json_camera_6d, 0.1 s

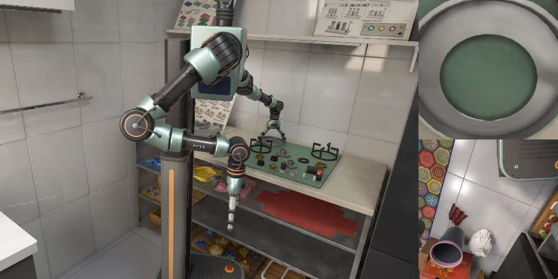R 80 252 1007, -4 94 34, 16 -33 93, 126, tips 0 -75 146, 12 74 147, -12 74 147. L 402 9 1899, -5 94 35, -99 0 -14, 126, tips 0 87 138, 12 -85 139, -12 -86 139. Base. Camera 1446, 5 -94 -34
{"right": {"position": [0.080, 0.252, 1.007], "rotation": [-0.985, -0.096, 0.140, 0.165, -0.330, 0.930], "gripper": 0.126, "thumb": [0.000, -0.075, 0.146], "index": [0.012, 0.074, 0.147], "middle": [-0.012, 0.074, 0.147]}, "left": {"position": [0.402, 0.009, 1.899], "rotation": [0.127, 0.349, -0.929, -0.991, -0.001, -0.135], "gripper": 0.126, "thumb": [0.000, 0.087, 0.138], "index": [0.012, -0.085, 0.139], "middle": [-0.012, -0.086, 0.139]}, "base": [0.000, 0.000, 0.000]}

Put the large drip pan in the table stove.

{"right": {"position": [0.080, 0.252, 1.007], "rotation": [-0.985, -0.096, 0.140, 0.164, -0.330, 0.929], "gripper": 0.126, "thumb": [0.000, -0.075, 0.146], "index": [0.012, 0.074, 0.147], "middle": [-0.012, 0.074, 0.147]}, "left": {"position": [0.403, -0.003, 1.895], "rotation": [0.127, 0.348, -0.929, -0.991, -0.001, -0.136], "gripper": 0.126, "thumb": [0.000, 0.075, 0.143], "index": [0.012, -0.077, 0.143], "middle": [-0.012, -0.077, 0.144]}, "base": [0.000, 0.000, 0.000]}
